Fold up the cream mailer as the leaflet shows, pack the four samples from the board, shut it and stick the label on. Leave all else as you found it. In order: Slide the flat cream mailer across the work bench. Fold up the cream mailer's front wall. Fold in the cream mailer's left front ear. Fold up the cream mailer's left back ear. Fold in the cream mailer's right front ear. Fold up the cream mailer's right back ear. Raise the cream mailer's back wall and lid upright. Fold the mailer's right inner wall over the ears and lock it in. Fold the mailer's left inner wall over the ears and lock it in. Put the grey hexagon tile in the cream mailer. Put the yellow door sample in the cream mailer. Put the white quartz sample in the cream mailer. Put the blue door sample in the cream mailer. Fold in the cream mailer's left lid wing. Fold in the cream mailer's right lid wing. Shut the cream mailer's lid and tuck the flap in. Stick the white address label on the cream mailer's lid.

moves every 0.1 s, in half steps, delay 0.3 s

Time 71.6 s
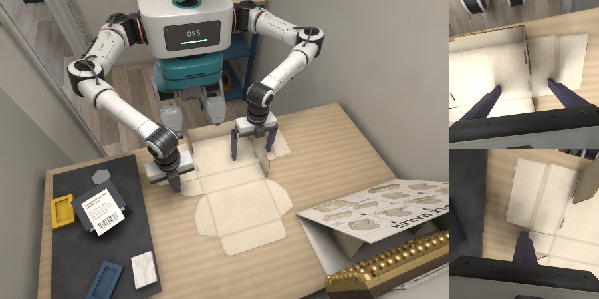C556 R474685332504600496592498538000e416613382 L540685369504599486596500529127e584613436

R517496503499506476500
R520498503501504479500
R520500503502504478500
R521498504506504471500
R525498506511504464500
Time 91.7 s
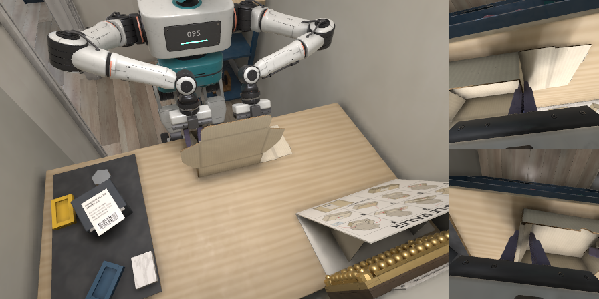C556 R489680365510594467596500528029e411595386 L544682373517580443596500528002e596611449

R488506500501500503490
R496504500502498501491
R497502501500500500491 L501498498500498500522
R502502501500500500496
hold
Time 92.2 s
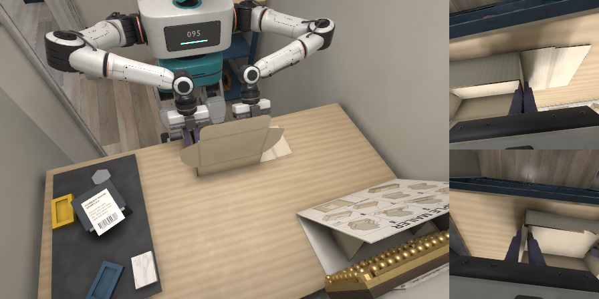C556 R487681365510594467596500528017e409596387 L544682373517580443596500528002e596611449

L500500500
R500502500 L500496500
L500462500
L499424497502500501500
L485416493502500504500
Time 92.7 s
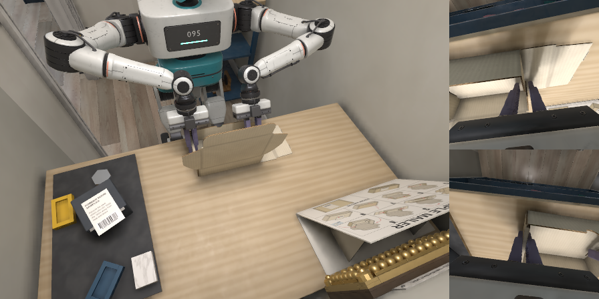C556 R487681365510594467596500528009e409596387 L544681373517580443596500529024e596611449

L469428490505502510476
L440458486511506521500
L417486481515510533500
L407498480518510539500
L407498480520510540500
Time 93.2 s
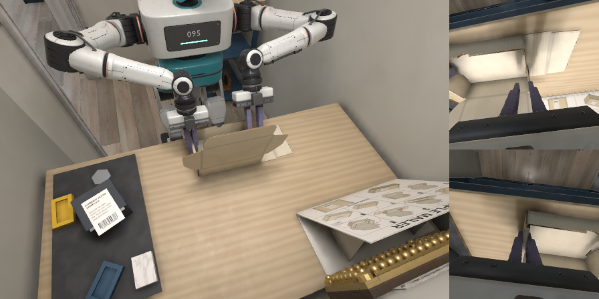C556 R487681365510594467596500528009e409596387 L540664372513582444596503528024e594603450

L408500473519512538500
L411502468519512538500e469528462
L412506467521510539500
L413508465522510537500
L413516465518508532500
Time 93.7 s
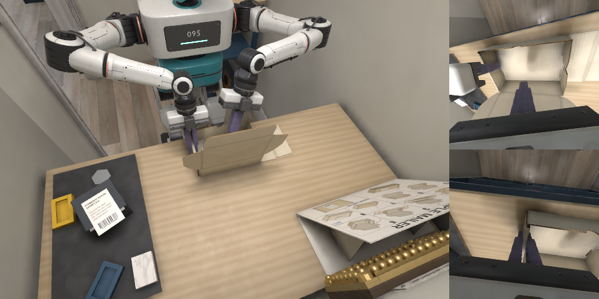C556 R487681365510594467596500528009e409596387 L516662366479589460592531522000e588607440

L423526468513506525500
L455532481508504514500
L487534494
L501538498
L503552499
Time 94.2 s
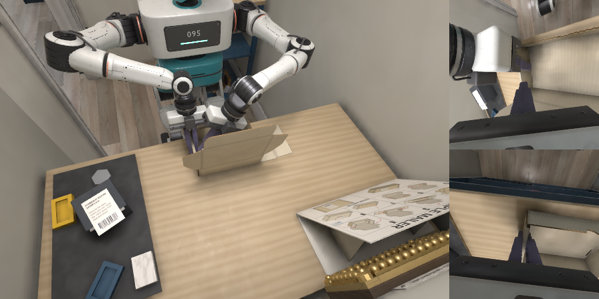C556 R487681366510594467596500528009e409596387 L492666357449584480581555523000e574618428

L504554500
hold
L504554500
hold
hold
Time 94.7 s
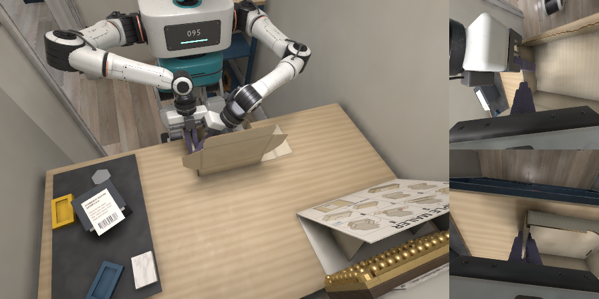C556 R487681365510594467596500528009e408596387 L490668356444580480577559522000e574622428

L504560500
L504566500
hold
L504566500
hold
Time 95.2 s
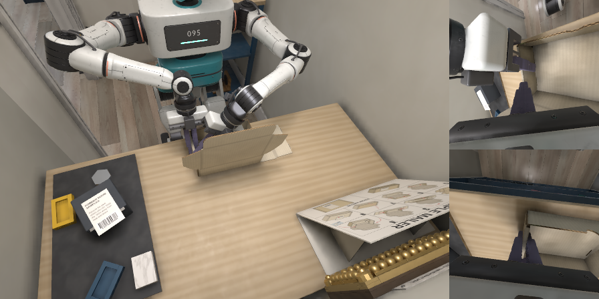C556 R487681365510594467596500528009e408596387 L490668356443580480577560522000e574623428

hold
hold
hold
hold
hold
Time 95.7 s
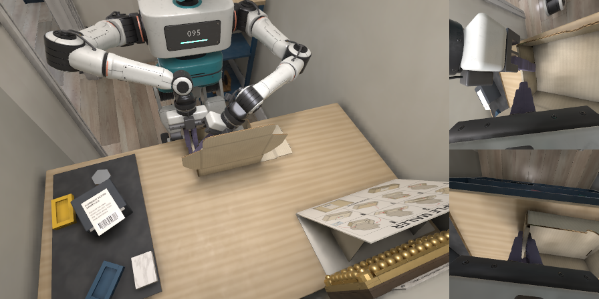C556 R487681365510594467596500528009e408596387 L490668356443579480576561522000e574623428

hold
L503526502
L510492506504500486500
L545476519503502480500
L586466532503502476500e535448527
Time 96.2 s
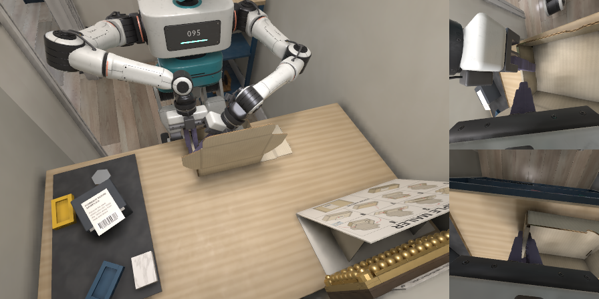C556 R487681365510594467596500528009e408596387 L490668356443579480576561522000e574623428

L609476540504502474500
L611484541506504475500
L611494541509506475500
L611500541509506475500
L613502542509504475500
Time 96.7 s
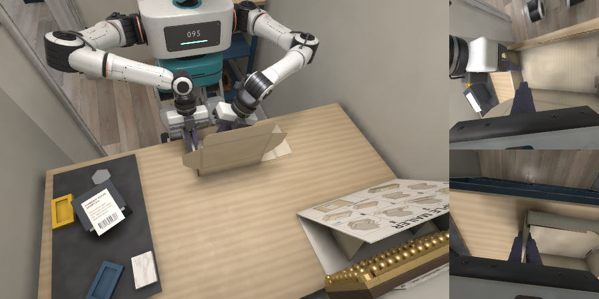C556 R487681365510594467596500528009e408596387 L506663363457589484586546523000e580614433

L613504542509504475500
L611504541509506475500
L611508541508504476500e529486537
L609520540508504476500e530492540
L605530540509504478500e525500535
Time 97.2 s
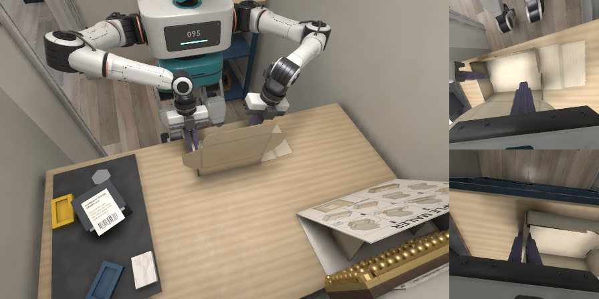C556 R487681365510594467596500528009e408596387 L537662374478597492595523521000e590609443

L596548534508504484500
L587562531505502489500
L584572529
L574568525
L544544516
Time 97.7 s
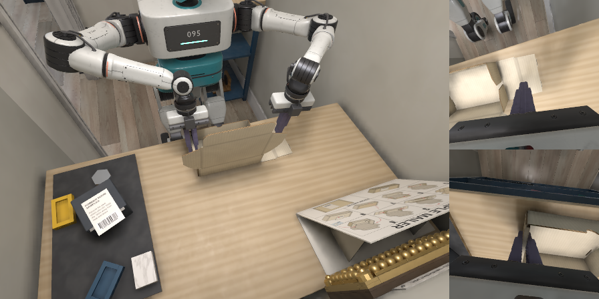C556 R487681365510594467596500528009e408596387 L566669384497600499598503518000e599609453

hold
hold
hold
hold
hold
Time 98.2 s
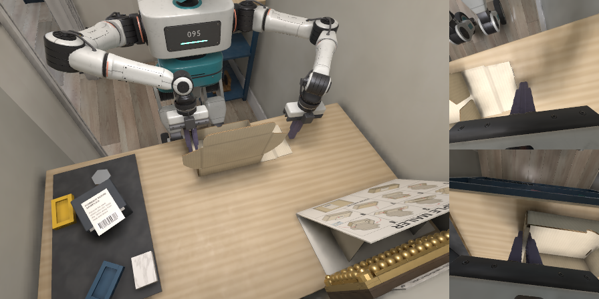C556 R487681365510594467596500528009e408596387 L581683389500600500598500518000e604616461

hold
L497498501
hold
L500498500
hold
L500500500
L499506502
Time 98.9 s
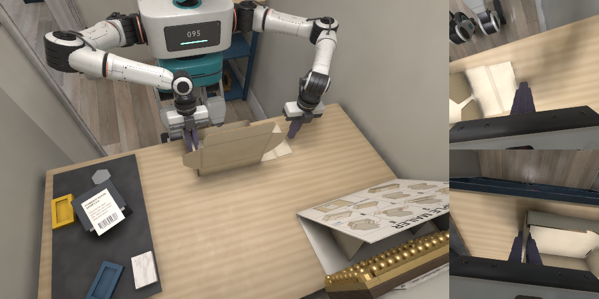C556 R487681365510594467596500528009e408596387 L581682390500600500598500518000e604615461

L496518502
L494522501
L491514499
L488504497
L486500496
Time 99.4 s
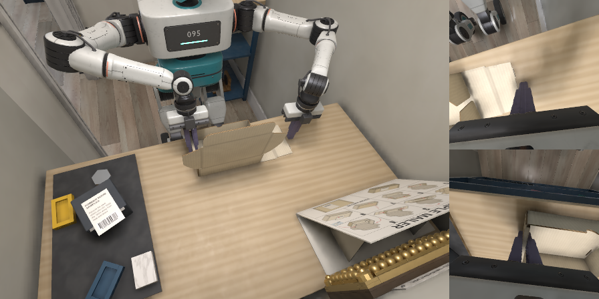C556 R487681365510594467596500528009e408596387 L580684390500600500598500518000e604616461

L489498495496500500500
L490492496485500502500
L492486497474498505500
L490486496468494510500
L488488497467492515500
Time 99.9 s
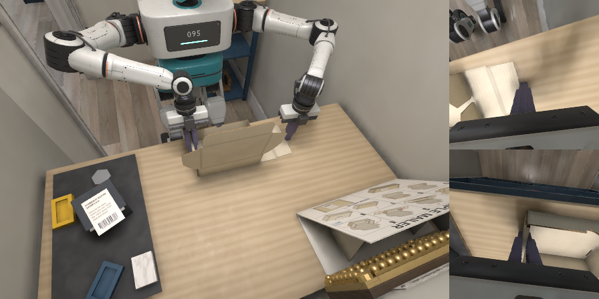C556 R486681365509594467596500528009e408596387 L578685389501600497598500518000e604617461

L486488496468488518500
L483488497472488523500
L482488496476490527500
L479488496482492533500
L477492495487498536500
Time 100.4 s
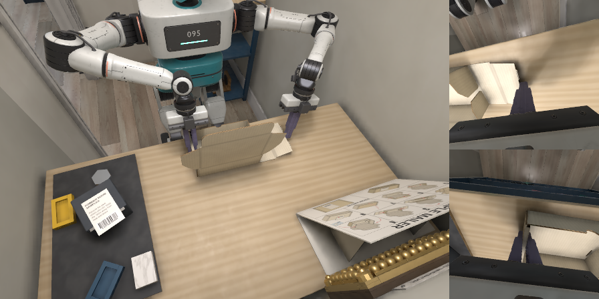C556 R486681365509594467596501528009e408596387 L577682389492595468595516525000e610619478

L475494494488502538500
L469494493488502538500
L466496490491500530500
L469500490494500517500
L464496489496500510500e501496491
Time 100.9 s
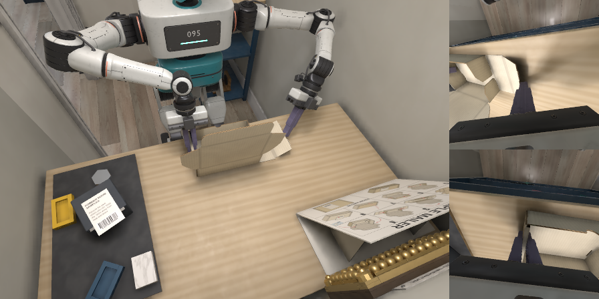C556 R486681365509594467596501528009e408596387 L573679388466582454584548525000e612623491

L455484486499500506500
L453476485499500506530
L457476490497502508500
L466482493496502510540
L482490496497502508540
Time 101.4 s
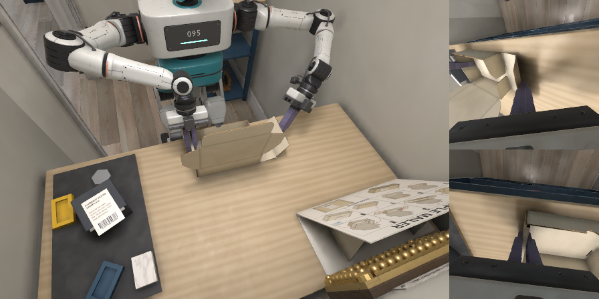C556 R486681365508594467596501527009e408595387 L565676385457576451577559523000e612623491

L493492500499502506540
L497496501498500503527
hold
hold
hold
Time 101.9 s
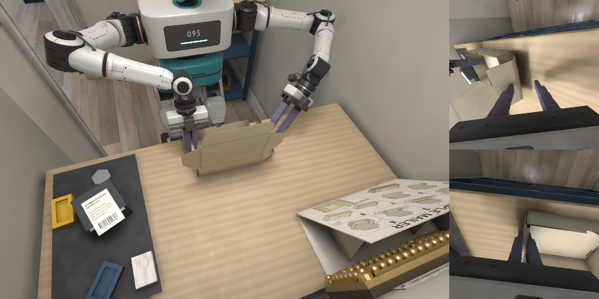C556 R486681365509594467596501528009e408595387 L560672384452572450574564522064e612623490

L469496490502502501500
L439492481
L431498478501502498497
L439502481501500498495
Re500502500 L453502485502500497500e494490461
L462500488e492486464
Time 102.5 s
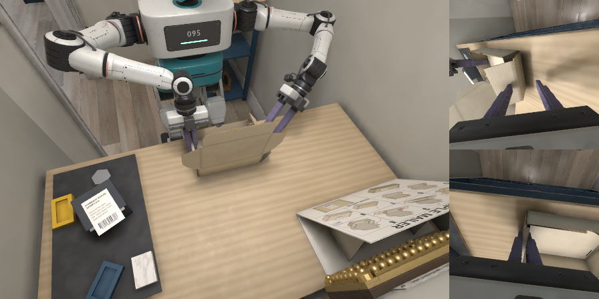C556 R486681365509594467596500528009e409595387 L553670382451572450573565521065e612623486

L469500490500502496497
L474502493501500494493
L482506496505500484500
L492508497509500475497
L497508498509500470500
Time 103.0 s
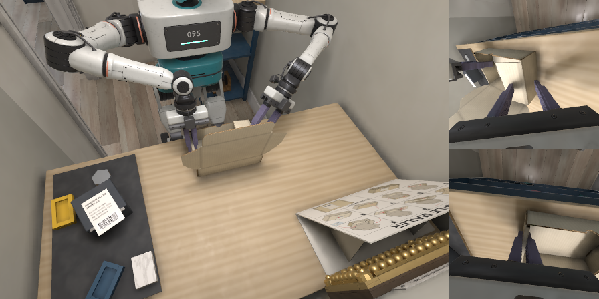C556 R486681365509594467596500528009e408596387 L541670378453573451575563521057e610621477

L497508498510502469496
L498510499510502469500
L498510499507500469495
L499512502508500468500
L497516505511500467490
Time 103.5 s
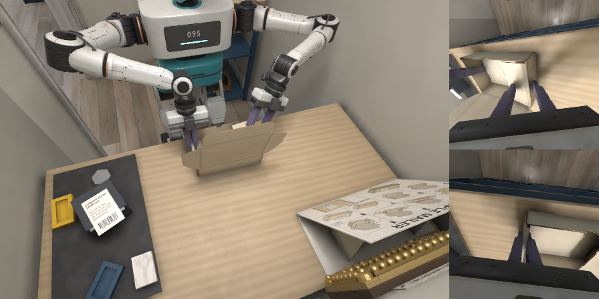C556 R486681365509594467596501528009e409596387 L539671378471585457587542525047e606615465

L499526509511500467490
L496536514509502470494
L498542515507502481497
L498542515507500493500e489504484
L499528509e498502496
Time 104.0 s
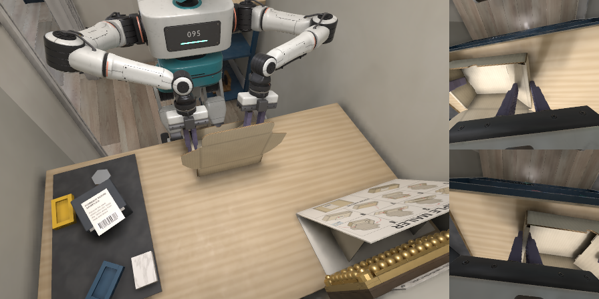C556 R486681365509594467596501528009e408596387 L539674379501593464596510528033e597607451

L501512503502500501500
L499506502502500501497
hold
R500500500 L500500500500500500496
L500500500500500500508
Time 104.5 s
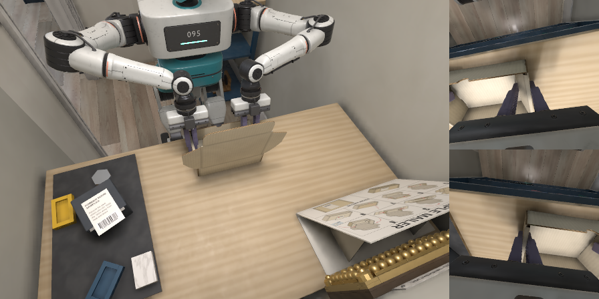C556 R487681366509594467596500528009e408596387 L539680381510594467596500528031e593607447

hold
hold
hold
L498502499
L498504499
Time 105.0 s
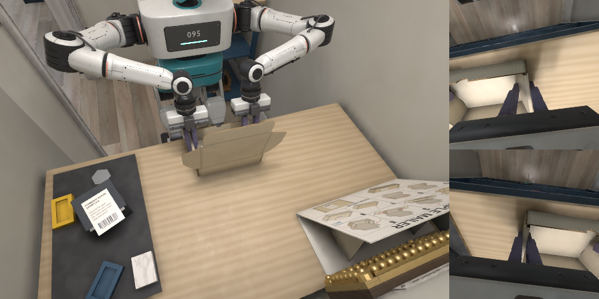C556 R486681366510594467596500528009e408596387 L539680381510594467596500528028e593607447

L498504499500502500500
hold
hold
L503506502502500501490
L508508505501500503490
L512508507500500500490
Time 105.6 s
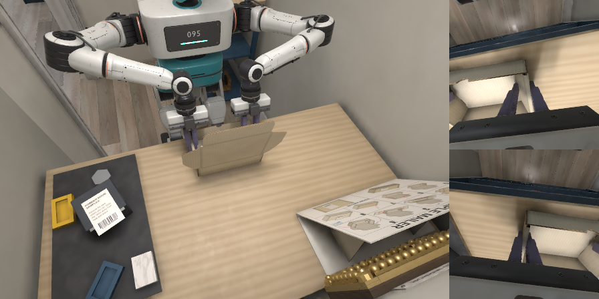C556 R486681366510594467596500528009e408596387 L539680381510594467596499528030e593607447

L511506505
L510506504501500498481
R497500498499500502515
L505506503
R499500497500500500500
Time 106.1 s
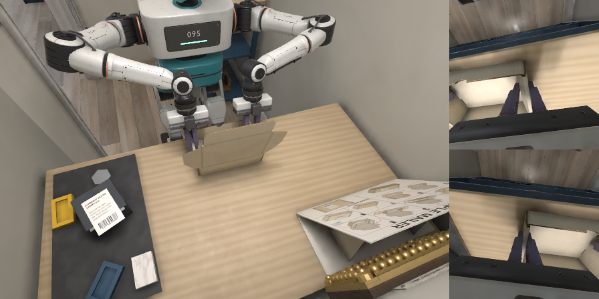C556 R487681366510594467596500528009e408596387 L540681382508594466596502528023e595608448

L499508502502502497497
hold
L500508500503500499497
R500494500
R501456498
